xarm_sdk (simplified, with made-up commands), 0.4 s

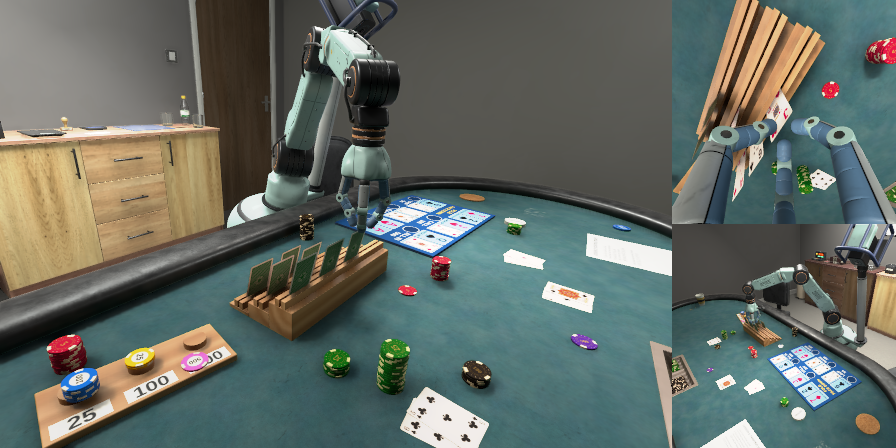R 441 -307 914, 0 1 -100, 100 1 0, 20, tips 0 -18 146, 16 9 147, -16 9 146. Base. Camera 774 -858 1148, -55 76 -35, 80 60 5
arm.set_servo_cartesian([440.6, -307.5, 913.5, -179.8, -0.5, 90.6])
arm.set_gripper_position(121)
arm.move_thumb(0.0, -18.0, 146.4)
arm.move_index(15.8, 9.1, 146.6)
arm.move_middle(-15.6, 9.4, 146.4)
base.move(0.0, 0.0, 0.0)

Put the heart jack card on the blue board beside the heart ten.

arm.set_servo_cartesian([434.6, -307.3, 897.0, -179.8, -0.5, 90.6])
arm.set_gripper_position(40)
arm.move_thumb(0.0, -11.5, 146.4)
arm.move_index(9.0, 5.0, 146.5)
arm.move_middle(-9.2, 5.4, 146.5)
base.move(-0.1, 0.0, 0.0)
